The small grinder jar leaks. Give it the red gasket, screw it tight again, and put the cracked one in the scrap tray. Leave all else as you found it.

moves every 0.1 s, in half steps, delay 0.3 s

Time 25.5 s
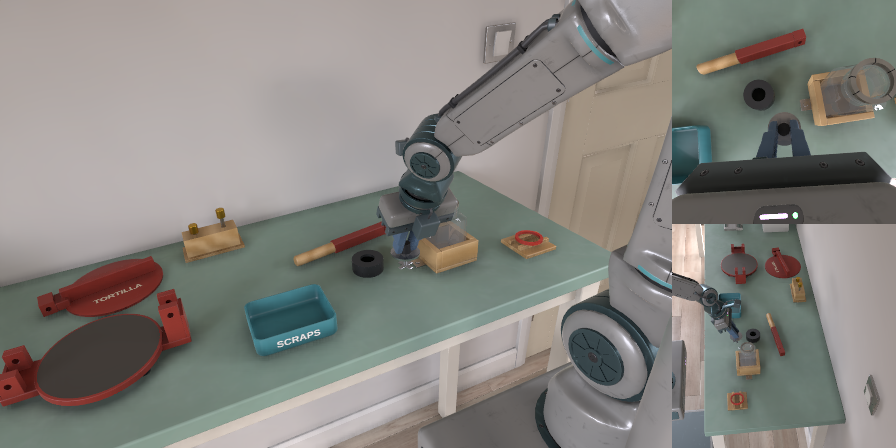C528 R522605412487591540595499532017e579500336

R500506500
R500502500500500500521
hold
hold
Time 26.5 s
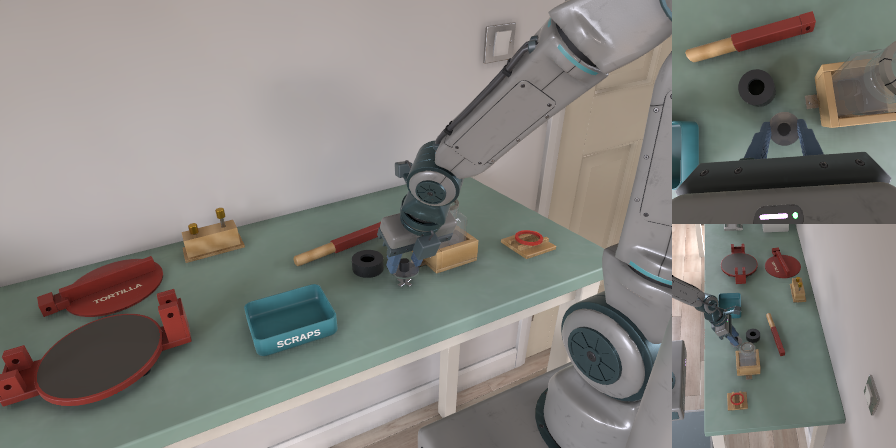C528 R522612411486591540594500534038e576500341

R520406533500520500480
R532406550500526500500
R544414561500526500500
R551436568500524500500
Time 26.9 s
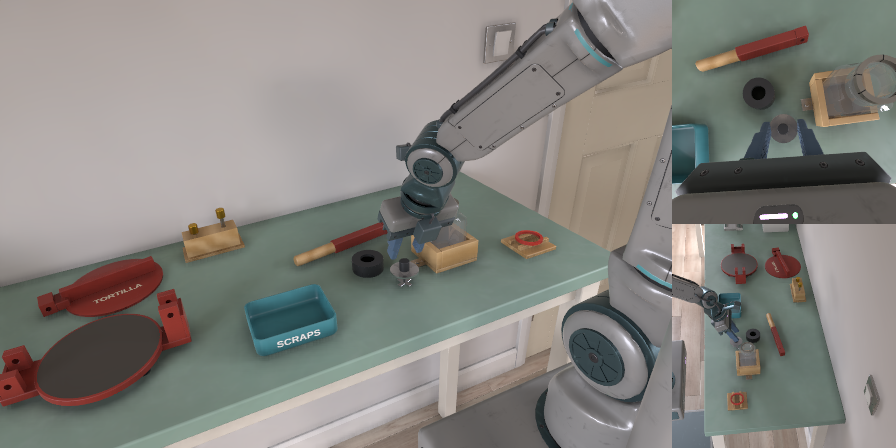C528 R523603413487591540595500531038e579501335

R552456564500522500500
R541484547500516498500
R526504530500510498500
R513514513502506500500
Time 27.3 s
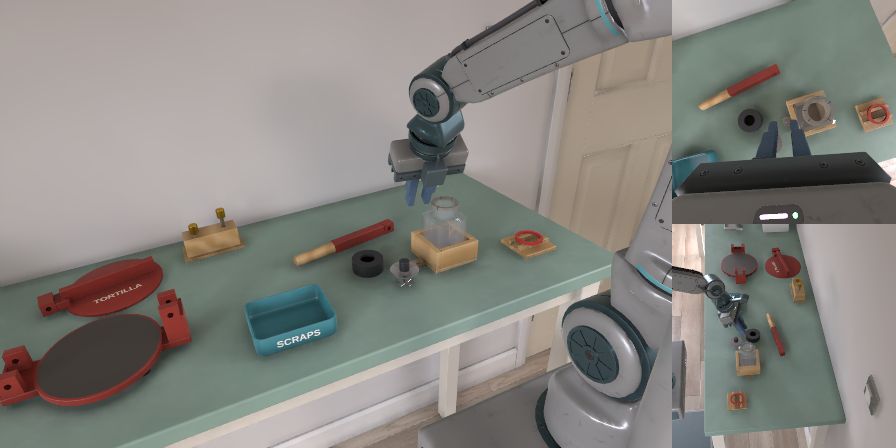C528 R530585424494591542599501514018e581501332

R506514506502504500500
hold
R500502500
hold
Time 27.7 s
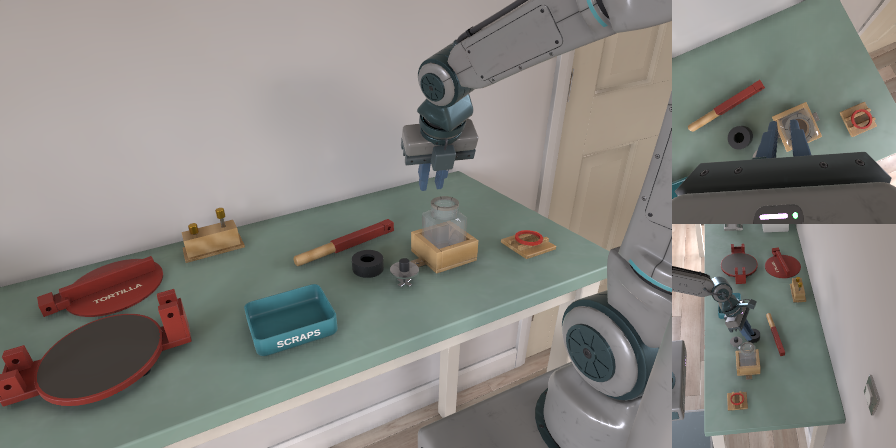C528 R536585432498591542600500505018e579501336

hold
hold
R502512498
R502522498
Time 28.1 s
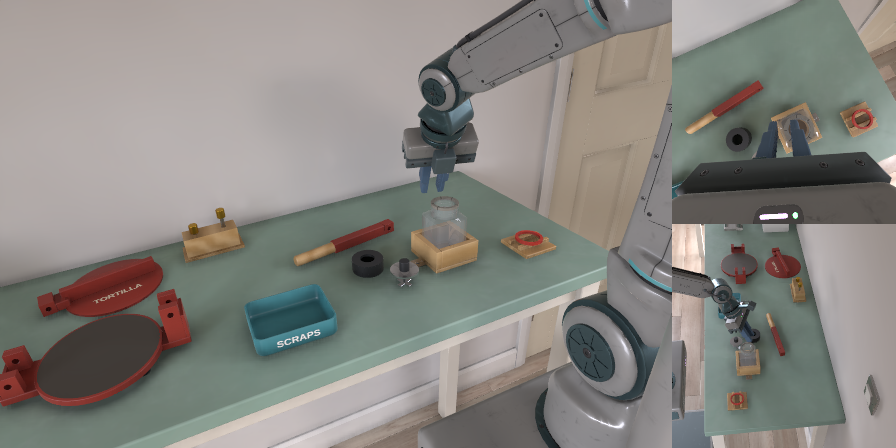C528 R537585432498590543600500504018e579500336

R502526498
R500520500
R500514500
R500510500
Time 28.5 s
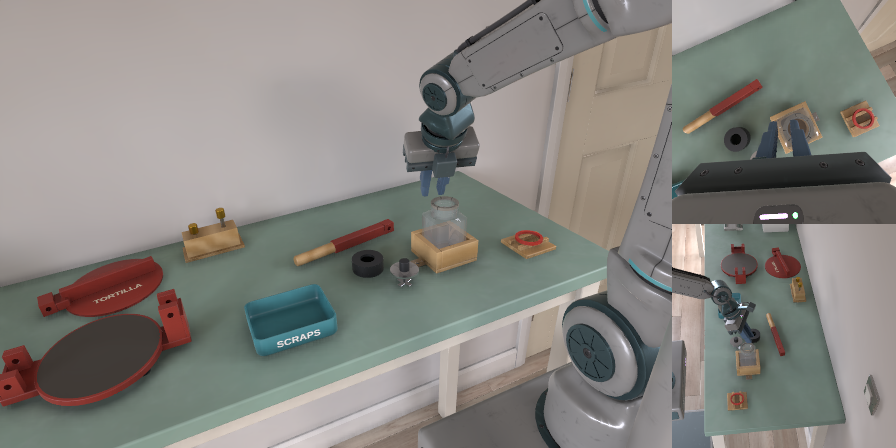C528 R537588431498590543600500504018e579500336

hold
R500502500
R500500500500500500482
hold
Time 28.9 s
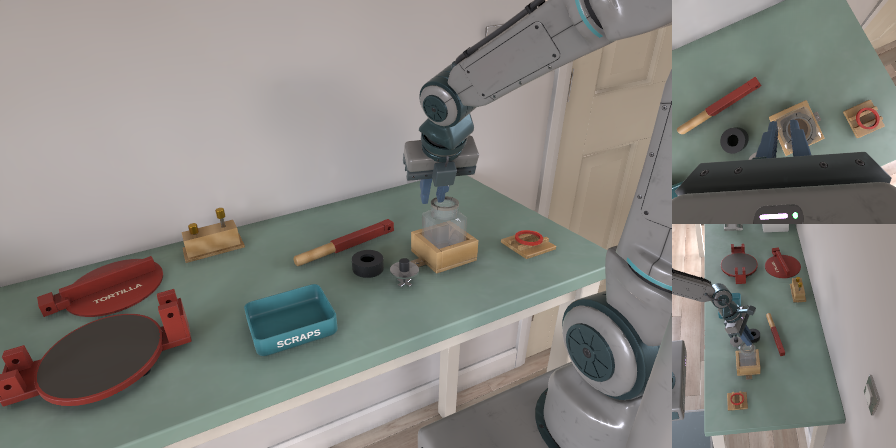C528 R537591432498590543600500504018e578500338

hold
hold
hold
hold
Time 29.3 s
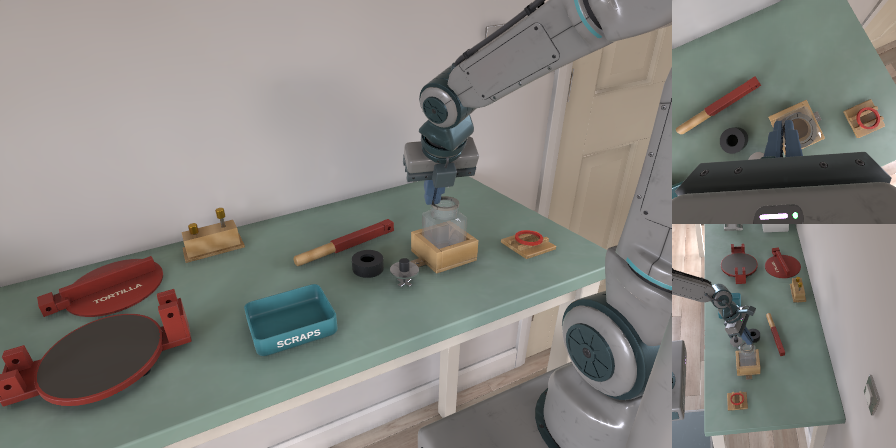C528 R537591431498590543600500504003e578500338

R492484499500496500500
R478472496500492500500
R445474486500484500500
R414486476500476500500
R394498466502472500500
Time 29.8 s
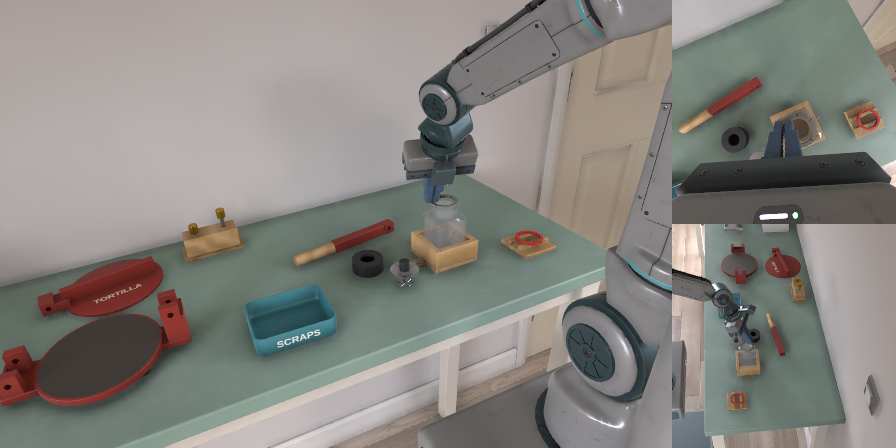C528 R536589431498590543600500506003e579500337

R391506458502470502500
R393512450502470502500
R396516444500470502500
R398518439500470502500
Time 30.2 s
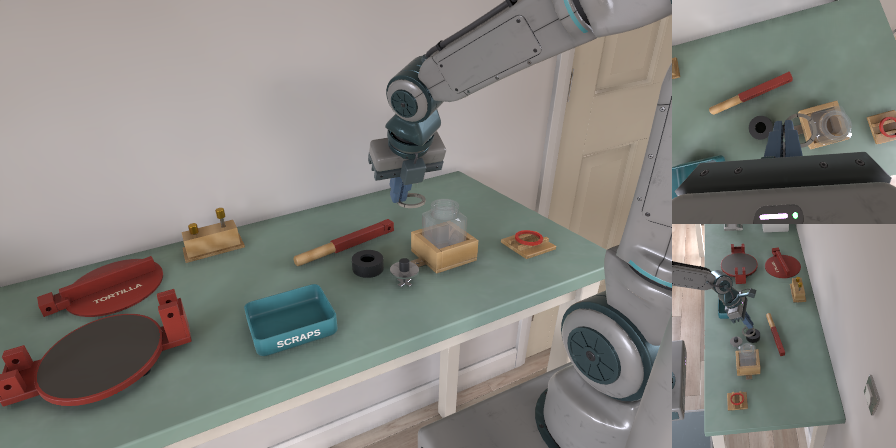C528 R518587426491590542597500522003e578500339

R402520435500468502500
R409524429502468502500
R413526424502470502500
R418528418502470500500
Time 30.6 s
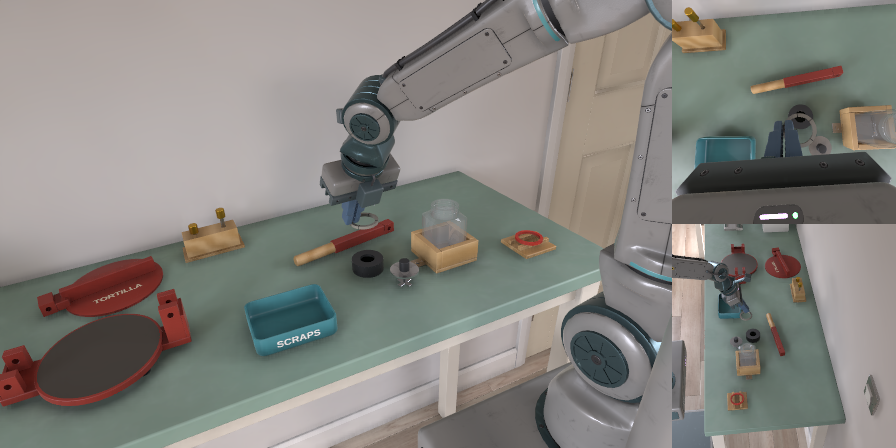C528 R497590414481590540590500543003e574500344

R424530418500470500500
R433534421500472502500
R445536430500476502500
R462530447500480502500
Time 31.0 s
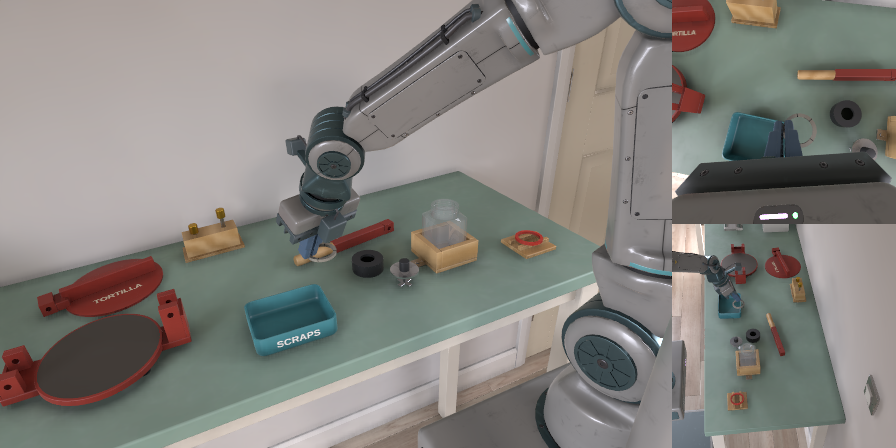C528 R480596398473589536579499562003e569501349

R478524466500486500500
R491518483
R496514494500496500500
hold
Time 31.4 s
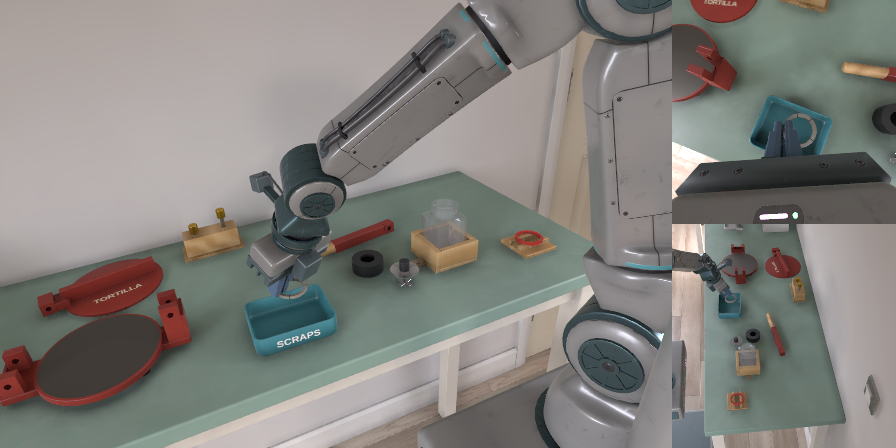C528 R470602385466589531568500573003e563502354

R500502500
hold
hold
hold
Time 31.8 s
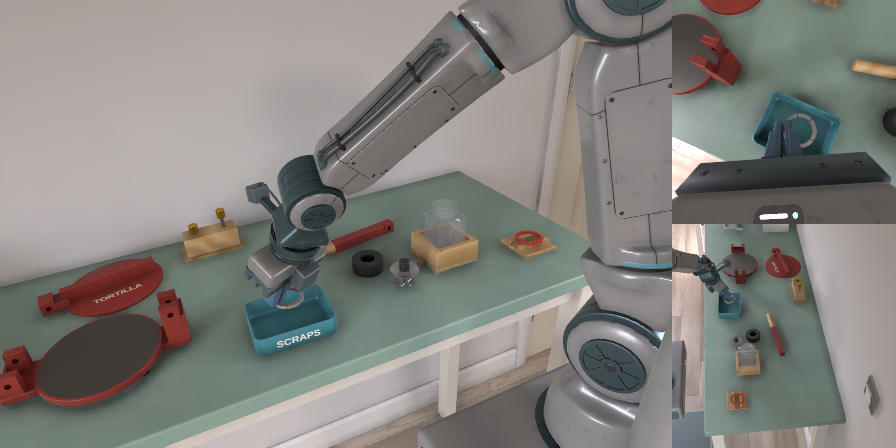C528 R469605384466589530566500575003e561502355

R502516500
R502534500
R500546500
R500546500
R500538498
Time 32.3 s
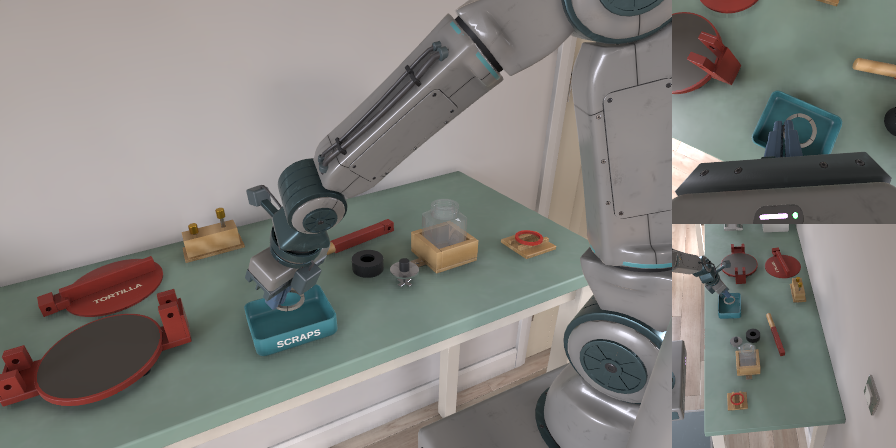C528 R469607384466589530566500575003e560502356

R500526500
R500516500
R502510500500500500515
hold
